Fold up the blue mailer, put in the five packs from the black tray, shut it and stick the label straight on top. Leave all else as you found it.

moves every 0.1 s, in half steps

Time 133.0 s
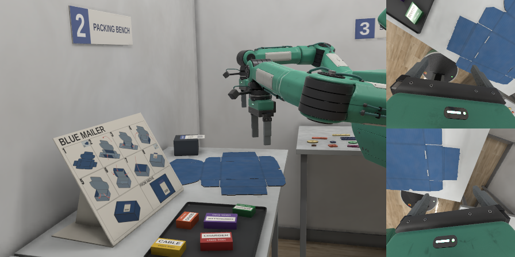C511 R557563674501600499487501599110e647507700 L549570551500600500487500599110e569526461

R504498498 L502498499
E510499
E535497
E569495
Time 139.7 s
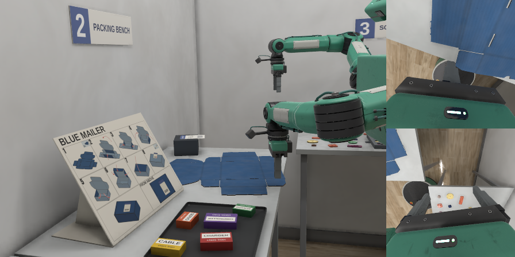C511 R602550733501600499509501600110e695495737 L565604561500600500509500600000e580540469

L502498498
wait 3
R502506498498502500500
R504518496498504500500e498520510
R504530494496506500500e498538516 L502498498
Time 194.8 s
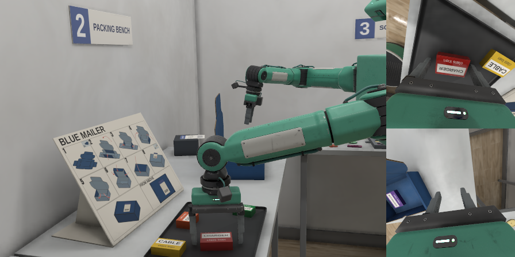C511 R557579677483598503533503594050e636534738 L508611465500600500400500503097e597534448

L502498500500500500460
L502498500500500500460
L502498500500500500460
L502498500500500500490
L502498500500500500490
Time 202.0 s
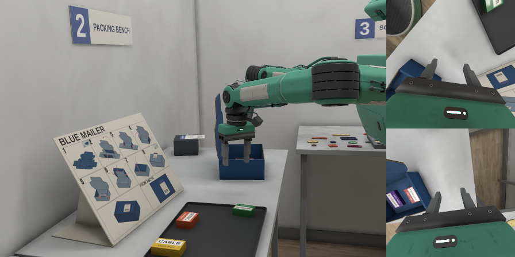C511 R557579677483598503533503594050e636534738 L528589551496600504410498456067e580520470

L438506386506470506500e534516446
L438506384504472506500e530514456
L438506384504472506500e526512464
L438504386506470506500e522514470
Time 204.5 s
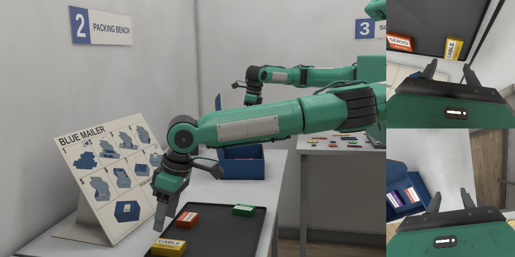C511 R557579677483598503533503594050e636534738 L478598461476597508468500405067e584534462

L516576494
L506554500
L504528502
hold
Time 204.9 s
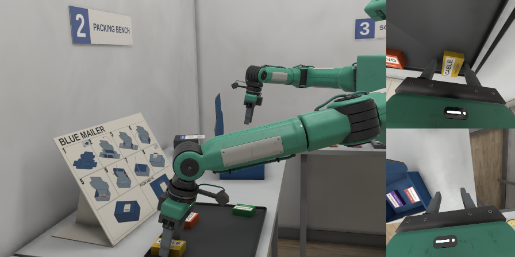C511 R557579677483598503533503594050e636534738 L479611461476597509467500406067e585540462

hold
L502498500500500500460
L502498500500500500460
L502498502500500500460
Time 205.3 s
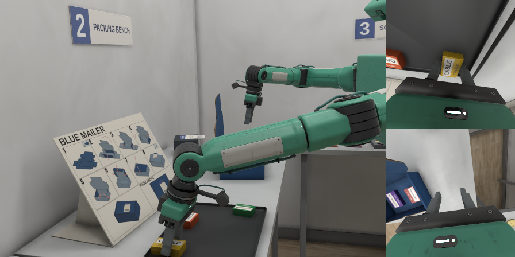C511 R557579677483598503533503594050e636534738 L480611461476597509467500406044e585540462

L504496500500500500490
L504496500500500500490
L502498500500500500490
L502490502
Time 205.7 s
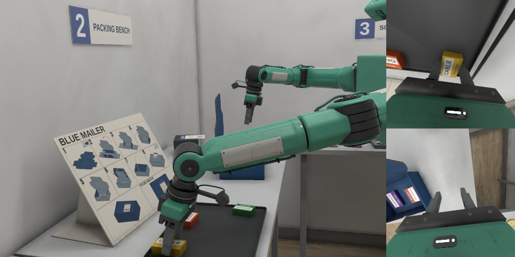C511 R557579677483598503533503594050e636534738 L480611461476597509467500406043e585540462

L502454502
L504420500
L504436500
hold
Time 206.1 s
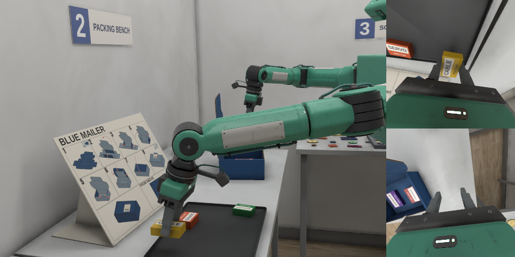C511 R558579677483598503533503594050e636534738 L480599460476597509467500406043e586534460

L502500502500500500500
hold
hold
hold
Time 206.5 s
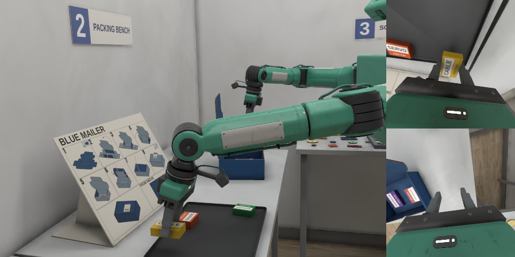C511 R557579677483598503533503594050e636534738 L480600461476597509467500406043e586534460

L502496500
L514494526500508500500
L538490574500522500500
L558484608500530500500
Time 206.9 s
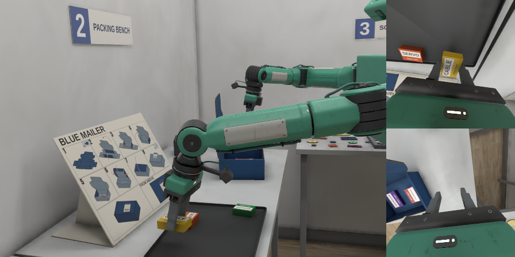C511 R557579677483598503533503594050e636534738 L485599471477597511458500409043e589533456

Re496502500 L564482618500534500500e528480470
L562484620502536500500e516482484
L561484618502534500500
L563484618502534498500
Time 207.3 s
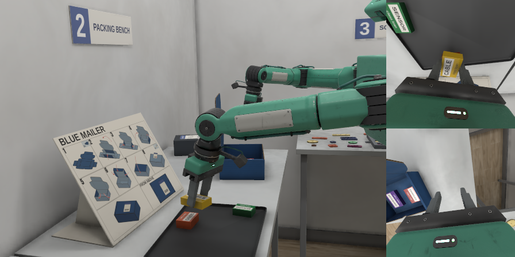C511 R557579677483598503533503594050e636534738 L498596496479597516436499423043e595529450

L562484616500534498500
L563486618500536500500
L562484618502536500500
L562484616502534500500e476488524
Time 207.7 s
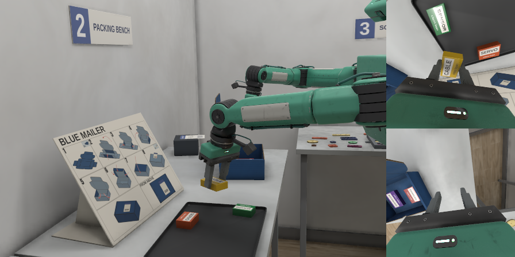C511 R557579677483598503533503594050e636534738 L512593521485597521418500442043e594528451

L564484618500534500500
L562486616500534500500
L562488614502534498500
L562486616502534498500e462492548
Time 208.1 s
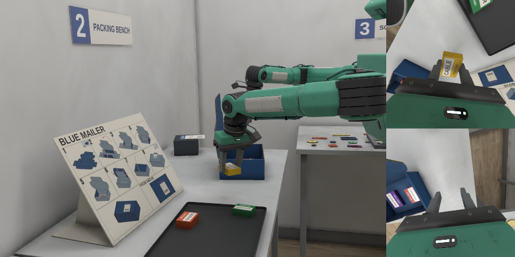C511 R557579677483598503533503594050e636533738 L523591543490597524407500462043e588526458

L562484614500534500500
L560484614500534500500
L558486614500534500500
L548490614500532500500
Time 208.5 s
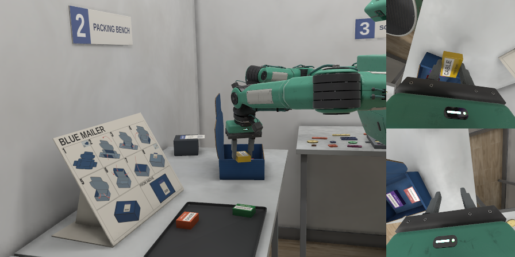C511 R557579677483598503533503594050e636534738 L538588571497597525401500490043e579524471

L534492614502528500500e454494590
L522494616502526500500
L514494614502524500500
L510506598500520500500
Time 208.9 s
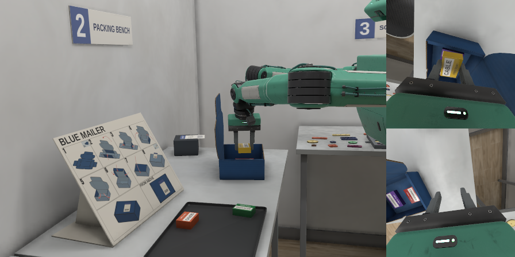C511 R557579677483598503533503594050e636534738 L542587597503597526400500509043e570524491

L506522568500514502500
L504548538502510502500
L502574514502504500500
L502578502
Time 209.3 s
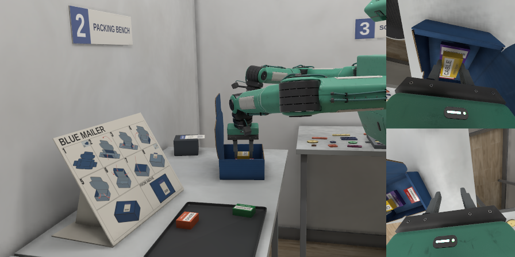C511 R557579677483598503533503594050e636534738 L542600604504597525401500515043e567530501

L502560498
L502534498500500502520
L502512498
hold
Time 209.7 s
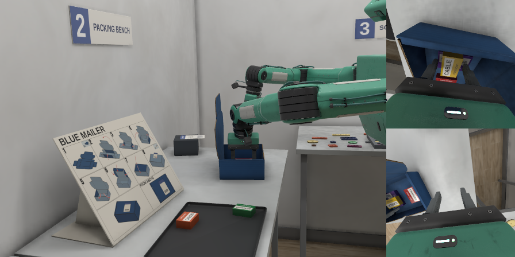C511 R557579677483598503533503594050e636534738 L543606604504597526401500515063e566535502

hold
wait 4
L500498494
hold
L502498496
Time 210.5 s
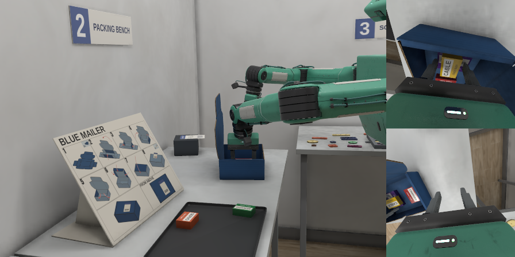C511 R557579677483598503533503594050e636534738 L542606604504597526401500515063e567535501

hold
hold
Re496504498 L502448498e500470500
L502402496500498500519e502446494
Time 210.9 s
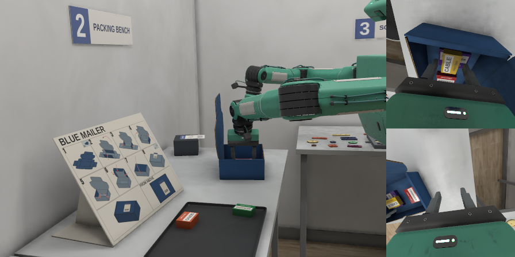C511 R557579677483598503533503594050e636534738 L542599603503597526401500515063e567532501

L500400478496492500500e506442484
L500434452490484498500
L494468414480470498500
L490492380472458498500
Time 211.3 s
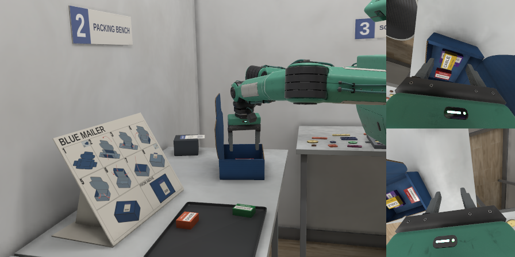C511 R557579677483598503533503594050e636534738 L541588590501599515400501498082e569521495

L481500366472452498500
L473504366476454498500
L455506372484456498500e526492440
L442508382494458498500e524498448
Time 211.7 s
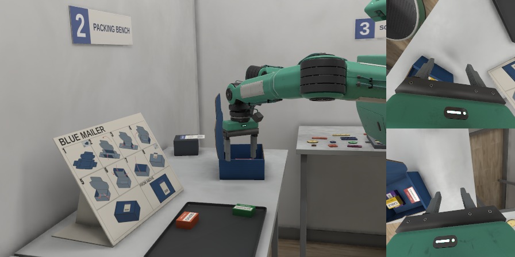C511 R557579677483598503533503594050e636534738 L533588562500600501407500464082e574517481

L434510384498460498500
L430510386498460500500
L430510386498460500500
L430508388500460500500
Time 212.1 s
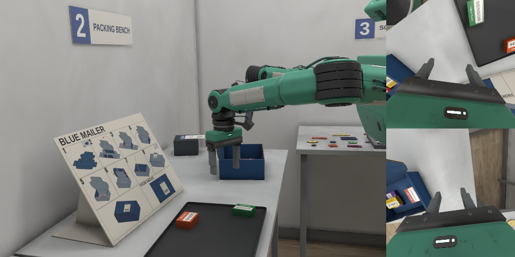C511 R557579677483598503533503594050e636534738 L520591541500600500419500441082e580519471

L430508388500460502500
L430508388500460502500
L430510388500460500500e500510498
L432508392498462500500
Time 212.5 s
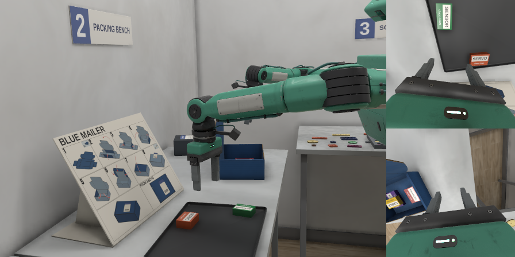C511 R557579677483598503533503594050e636534738 L504593517501600501441501419082e582522467

L430506392498462502500
L436508400500464502500
L462506436500478502500
L488500478498492502500
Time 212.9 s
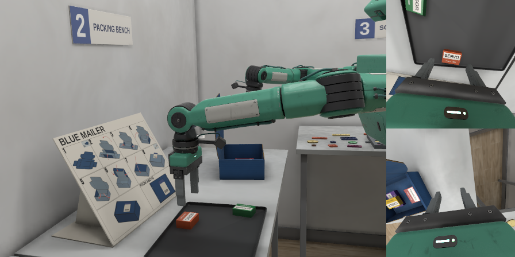C511 R557579677483598503533503594050e636534738 L491595496501600501462501407082e580526469

hold
hold
hold
hold
L502500502
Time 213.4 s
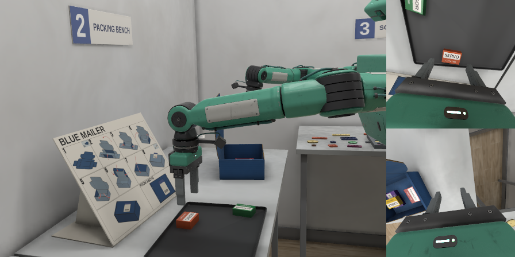C511 R557579677483598503533503594050e636534738 L491595497500600500462500407082e580525469

hold
L502498502
hold
hold
L502498500
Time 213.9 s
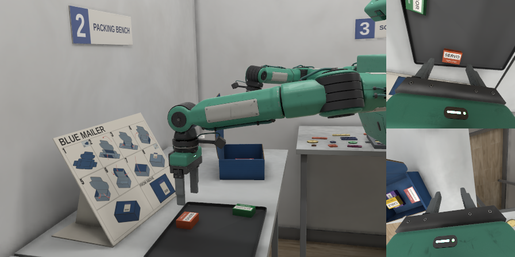C511 R557579677483598503533503594050e636534738 L491595497500600500462500407082e580525469

L502520498
L500558494
L498578494500502500500
L500568496
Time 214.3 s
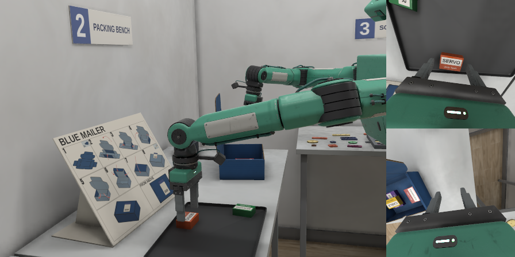C511 R557579677483598503533503594050e636534738 L490607497500600500461500408082e578531471

L502542498
hold
L502500500
L502498500500500500460
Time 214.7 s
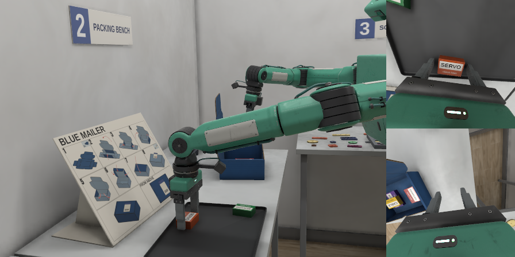C511 R557579677483598503533503594050e636534738 L490611496500600500461500408082e578534471

L502498500500500500460
L502498500500500500460
L502498500500500500460
L504498500500500500490
L504498500500500500490
L502490500500500500490
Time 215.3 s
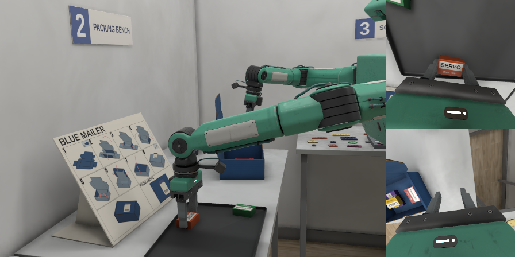C511 R557579677483598503533503594050e636534738 L490611496500600500461500408059e578534471

L502454500
L502420500
L502438500
L502478500
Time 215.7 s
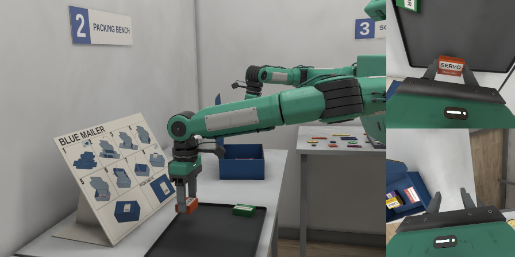C511 R557579677483598503533503594050e636534738 L490601496500600500462500408059e579529470

L502498500500500500500
hold
hold
hold
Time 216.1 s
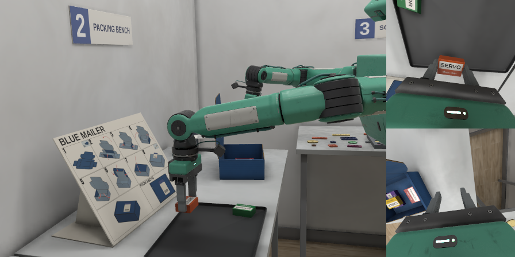C511 R557579677483598503533503594050e636534738 L490600496500600500461500408059e579528470

hold
hold
L502498498
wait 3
L530490544500516500500
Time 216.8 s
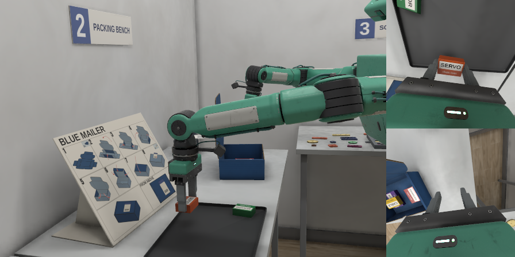C511 R557579677483598503533503594050e636534738 L490600496500600500461500408059e579528470

L558484590500534500500e512478486
L570478606500540500500e508472492
L570478606500540500500
L568480608500542500500
